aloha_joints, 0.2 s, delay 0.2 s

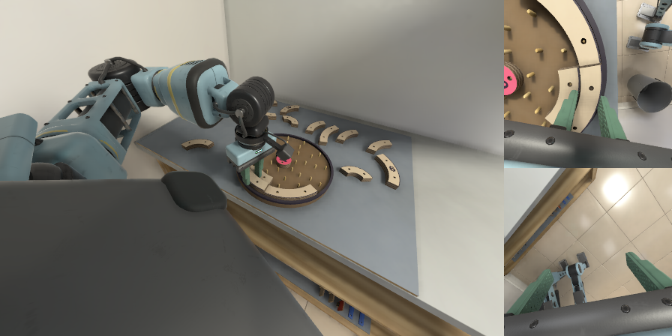R joints 154 74 -92 129 -67 104 -112, 376 -328 180, 0 0 -100, -17 -99 0, 110. L joints 129 71 -89 135 -87 92 -26, 388 296 56, 1 -1 -100, -100 -2 -1, 31. Torso joints 266. Base. Head 52 47. Camera 205 63 406, 42 54 -73, 79 -62 0
[2.248, 1.247, -1.549, 2.351, -1.512, 1.600, -0.451, 0.28, 2.690, 1.283, -1.603, 2.245, -1.175, 1.823, -1.962, 1.00, 0.266, 0.000, 0.000, 0.000, 0.908, 0.819]

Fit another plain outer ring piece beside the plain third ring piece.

[2.265, 1.244, -1.531, 2.344, -1.481, 1.624, -0.453, 0.28, 2.691, 1.283, -1.602, 2.245, -1.175, 1.823, -1.962, 1.00, 0.266, 0.000, 0.000, 0.000, 0.907, 0.819]
